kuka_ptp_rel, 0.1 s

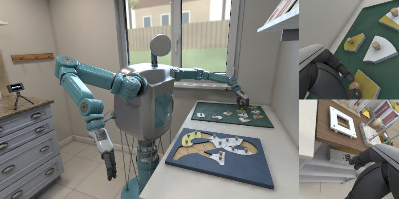R joints 70 147 -90 137 -106 30 -147, 198 -540 122, -5 0 -100, 88 -47 -5, 96, tips 15 -12 123, 21 106 124, 4 106 125. L joints 79 75 -83 60 116 -45 -43, 531 581 41, 0 1 -100, -97 26 0, 9, tips 15 -29 125, 15 -64 126, 6 -43 74. Torso joints 260. Base. Camera 635 -908 527, -52 80 -28, 84 54 -4

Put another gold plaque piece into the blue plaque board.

L: PTP_REL {A1 -0.27, A2 -0.05, A3 0.02, A4 -0.08, A5 0.20, A6 0.20, A7 -0.21}
L: GRIP(0.1)
L: SET_thumb({thumb_x -1.0, thumb_y -2.0, thumb_z 0.0})
L: SET_index({index_x 0.0, index_y 3.0, index_z 0.0})
